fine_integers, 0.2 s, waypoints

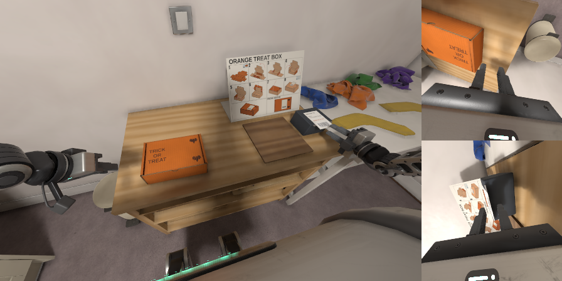R 389 -639 78, 98 0 -21, -21 0 -98, 26. L 400 229 131, 41 -27 -87, 10 96 -25, 26. Base. Head -15 50. Camera 114 -20 516, 62 -17 -77, -26 -97 0
38938,-63904,7816,-13641,13626,-11076,2563,40001,22870,13073,656,26837,-3711,2586,0,0,0,-2629,8725

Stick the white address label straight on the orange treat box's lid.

40750,-63891,7856,-13674,13574,-11034,2563,40006,22865,13065,656,26837,-3710,2586,-15,0,0,-2626,8723
